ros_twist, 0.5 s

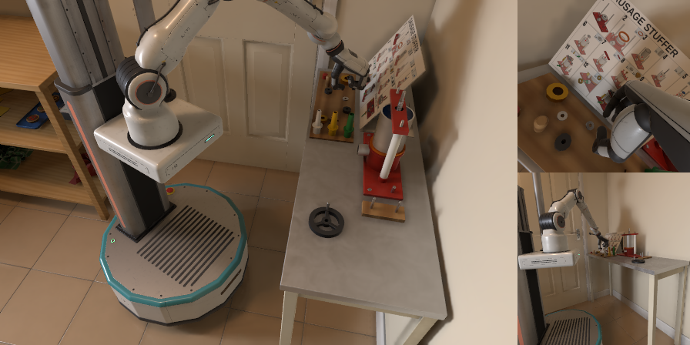R 423 656 797, 0 -1 -100, 82 57 0, 12, tips 24 42 154, 25 89 156, 9 62 105, -14 57 93, -30 55 84. Base. Camera 840 -543 1594, -40 57 -71, 82 57 -1

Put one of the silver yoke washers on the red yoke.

twist: {linear: {x: -0.014, y: 0.016, z: -0.024}, angular: {x: 0.00, y: 0.00, z: 0.00}}
gripper: {position: 0.012}
thumb: {thumb_x: 0.000, thumb_y: -0.003, thumb_z: 0.005}
index: {index_x: -0.002, index_y: 0.011, index_z: 0.004}
middle: {middle_x: 0.000, middle_y: 0.000, middle_z: 0.006}
ring: {ring_x: 0.000, ring_y: 0.000, ring_z: 0.006}
little: {little_x: 0.000, little_y: 0.000, little_z: 0.006}
cmd_vel: {linear: {x: 0.000, y: 0.000}, angular: {z: 0.000}}
